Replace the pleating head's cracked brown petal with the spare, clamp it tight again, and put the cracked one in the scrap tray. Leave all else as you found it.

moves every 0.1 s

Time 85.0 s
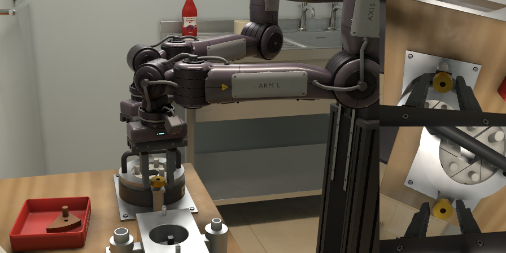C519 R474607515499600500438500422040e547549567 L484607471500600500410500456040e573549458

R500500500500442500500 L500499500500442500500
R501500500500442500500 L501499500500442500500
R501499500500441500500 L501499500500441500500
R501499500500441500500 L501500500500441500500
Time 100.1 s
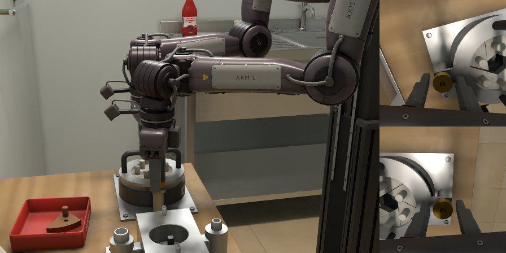C519 R474608515499600500458500591040e539548563 L484608471500600500500500600040e564548461

R500500500501446500500e498500500 L501500500500446500500e496499504
R500500500501467500500 L500499501500466500500
R501500501500488500500 L501499500
hold
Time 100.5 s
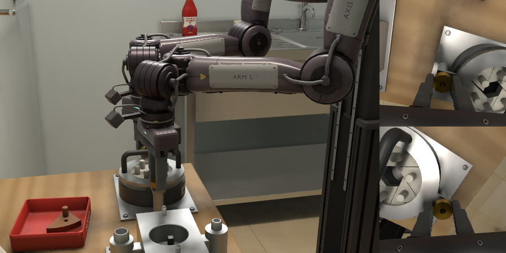C519 R474608515500600500424500566028e539548562 L484608471500600500460500592027e563548462

hold
hold
L501499500500500500500
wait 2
R501500500500525500500 L501499500500525500500
R501500500500550500500 L501499500500550500500
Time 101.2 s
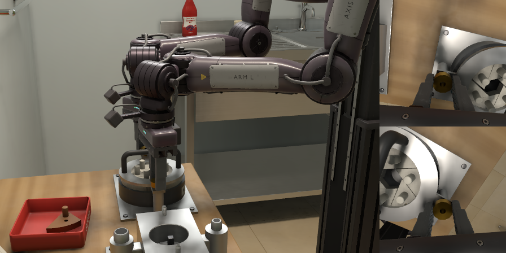C519 R474608515500600500435500576027e540548563 L484608471500600500474500597027e564548461

R501500500500558501500 L501500500500558500500
R501499500500559501500 L501499500500558500500
R501499500499559500500 L501499500500559500500
R501499500499559500500 L501499500500559500500
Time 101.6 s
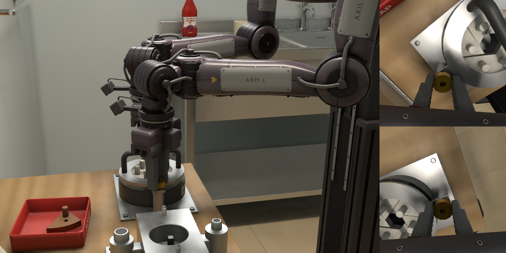C519 R474608515500600500518500598027e545548565 L484608471500600500558500581027e569548459

R501499500499559500500 L501499500500559500500
R501499500499559500500 L501499500500559500500
R501499500499559501500 L501499500500558501500
R501499500500559501500 L500499500500558501500
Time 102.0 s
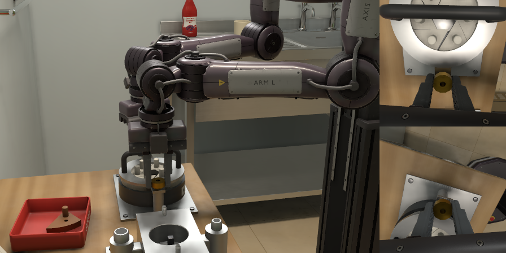C519 R474608515500600500588500547027e548549566 L484608471500600500600500505027e573549458

R501499500500558501500 L500499500500558500500
R501499500499558501500 L500499500500558501500
R501499500499558501500 L500499500500558501500
R500499500500558501500 L500499500500558501500
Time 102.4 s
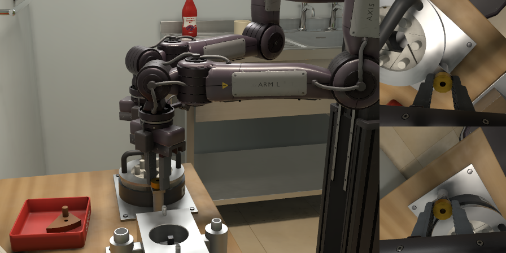C519 R474608515500600500592500461027e548549567 L484608471500600500566500425027e574549458

R500499500500558500500 L500499500500558501500
R500499500500558500500 L500499500500558501500
R500499500500558500500 L500499500500558501500
R500499500500559500500 L500499500500558501500
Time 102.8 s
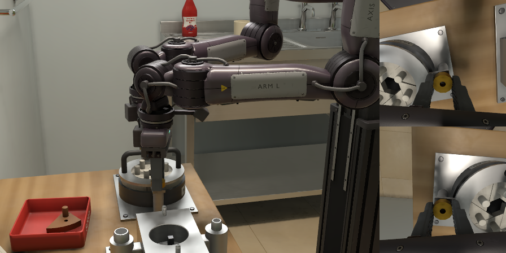C519 R474608515500600500527500404027e547549566 L484608471500600500483500401027e573549458

R500499500500558501500e490499490 L500499500500558501500e488499500
R500499500500558501500 L500499500500558500500
R500499500499558501500 L500499500500558500500
R500499500499558501500 L500499500500558501500
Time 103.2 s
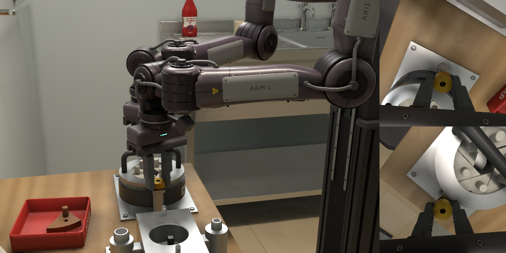C519 R474608515500600501442500418027e543548563 L484608471500600500413500451027e568548458

R500499500499558501500 L500499500500558501500
R500499500499558501500e497500492 L500499500500558500500
R500499500499558501500e501500497 L501499500500558500500e492499497
R500499501499557501500e502500497 L500499500500556501500e499500497
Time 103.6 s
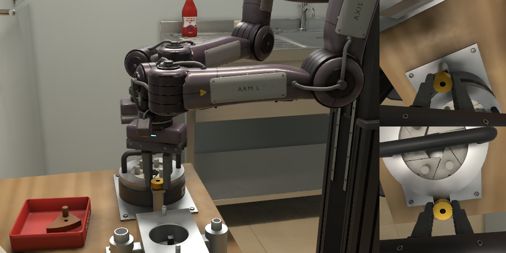C519 R474608515500600500400500493027e541548560 L484608471500600500407500537027e563548457

R501499501500550501500e501500497 L501499500500549501500e499500498
R501499501500542501500e500500499 L501499500500541501500e499500498
R501499501500538501500e500500499 L501499500500538501500e500500498
R501499501500537501500e500500500 L501499500500537501500e499500498
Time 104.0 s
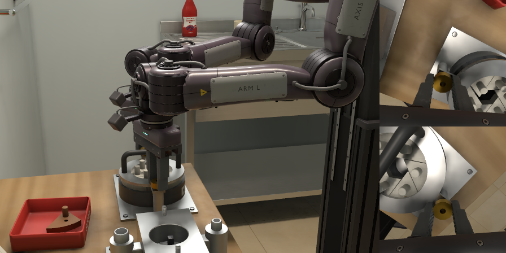C519 R474608515500600500418500558027e541548559 L484608471500600500450500587027e563548457

R501499501500537501500e500500499 L501499500500538501500e499500498
R501499500500537500500e499500498 L501499500500539500500e499500499
R501499500500538500500e498499498 L501499500500539500500e497499499
R501499500500536500500 L501499500500537500500e497500499
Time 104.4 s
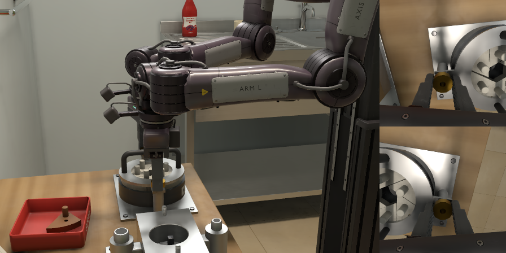C519 R474608515500600500461500592027e541548559 L484608471500600500503500600029e564548457

R501499500500523500500 L501499500500524500500
hold
L501499500500503500500
hold
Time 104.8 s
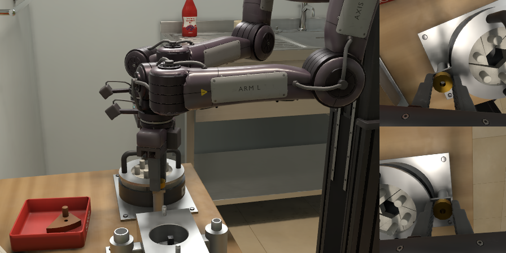C519 R474608515500600500480500598027e541548558 L484608471500600500523500597029e563548457

R501499500500504500500
R501499500500516500500e500500500
R501499500500527500500
R501499500500521500500
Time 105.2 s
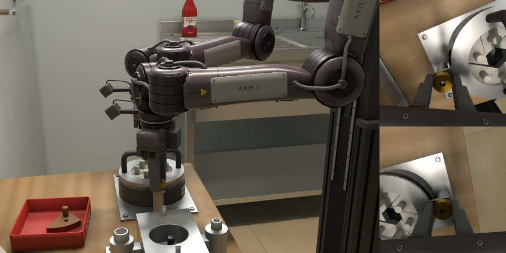C519 R474608515500600500500500600027e541548558 L484608471500600500524500597029e563548457

hold
hold
R501499500500502501519 L501499500500501500517
hold
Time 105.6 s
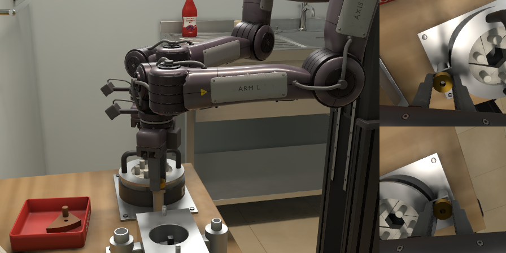C519 R474608515499600500506500600027e541547557 L484608471500600500524500597029e563548457

hold
hold
R501499500500501500500
hold
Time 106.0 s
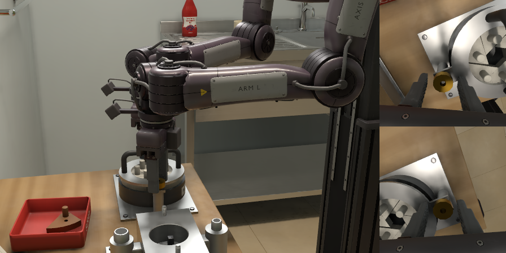C519 R474608515499600500507500600046e540547557 L484608471500600500525500597046e563548457

R500497501500498500500 L500497501500498501500
R500484500500488500500e489501524 L500484501500487501500
R501473500500479500500 L501473500500478500500
R502480503500484500500 L502480501499484499500e508500521
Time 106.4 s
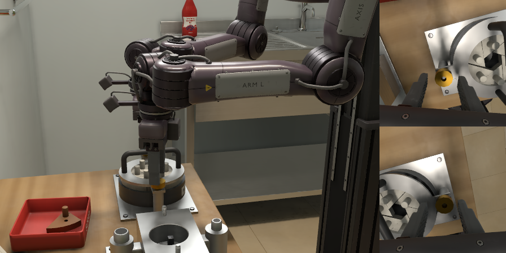C519 R474602514499600501490499600046e536547566 L484602470499600501507499600046e565547465

L502493501499494499500e509501499
R501498499500499500500 Le508502492
Le507502492
hold
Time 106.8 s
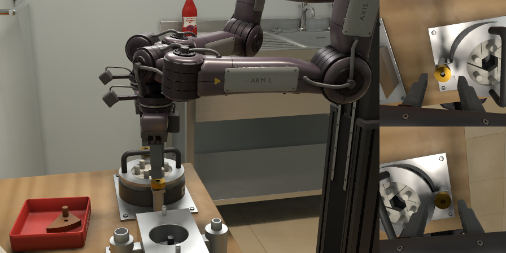C519 R474600514499600500485499599046e535547568 L484600471501600500502500600046e569548464

L500499501500500501500e506501493
R502497503500496500540 L502497501500497501540e509501493
R510484509500480500540 L513484497500480500540e517500500
R519472515500464500540 L523472494500463500540e524499506
